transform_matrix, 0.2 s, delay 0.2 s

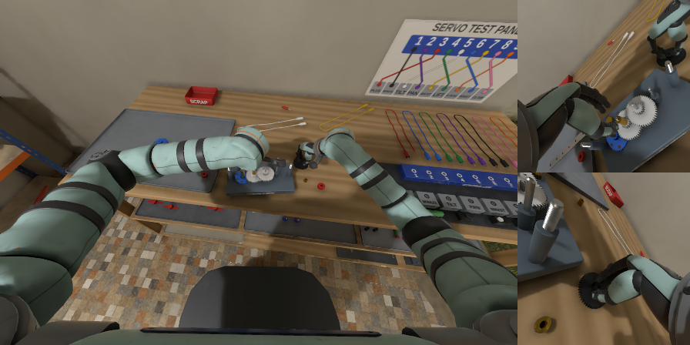R 562 -165 19, 0 0 -100, 88 48 0, 11, tips 12 28 105, 20 52 106, 5 51 105. L 479 22 109, 0 0 -100, -100 -6 0, 26, tips 13 -20 104, 20 -59 105, 6 -58 105. Base. Head 1 48. Camera 138 0 553, 57 1 -82, 1 -100 0
right matrix: -0.480 0.877 0.000 0.562 0.877 0.480 0.002 -0.165 0.002 0.001 -1.000 0.019; gripper: 0.011; thumb: 0.012 0.028 0.105; index: 0.020 0.052 0.106; middle: 0.005 0.051 0.105
left matrix: 0.061 -0.998 0.002 0.479 -0.998 -0.061 0.002 0.022 -0.002 -0.002 -1.000 0.109; gripper: 0.026; thumb: 0.013 -0.020 0.104; index: 0.020 -0.059 0.105; middle: 0.006 -0.058 0.105
base: 0.000 0.000 0.000
head: 0.013 0.837

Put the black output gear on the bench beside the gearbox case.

right matrix: -0.480 0.878 0.002 0.562 0.878 0.480 0.003 -0.165 0.001 0.003 -1.000 0.023; gripper: 0.014; thumb: 0.012 0.026 0.105; index: 0.020 0.053 0.106; middle: 0.005 0.053 0.105
left matrix: 0.061 -0.998 0.001 0.478 -0.998 -0.061 0.003 0.021 -0.003 -0.001 -1.000 0.085; thumb: 0.013 -0.019 0.104
